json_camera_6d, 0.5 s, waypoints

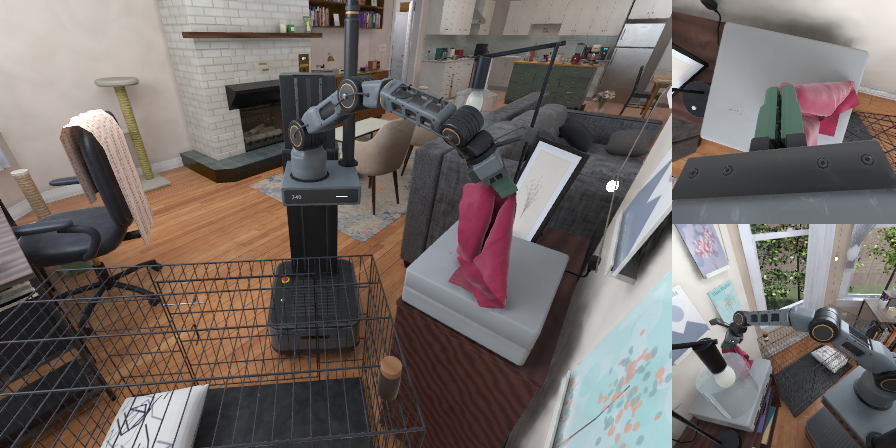R 407 -83 733, 66 73 20, -32 51 -80, 2. Camera 690, 1 -85 -53
{"arm": {"position": [0.407, -0.083, 0.733], "rotation": [0.683, -0.462, -0.566, -0.320, 0.508, -0.800], "gripper": 0.002}}

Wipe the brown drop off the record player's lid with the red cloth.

{"arm": {"position": [0.406, -0.083, 0.733], "rotation": [0.683, -0.462, -0.565, -0.319, 0.508, -0.800], "gripper": 0.000}}
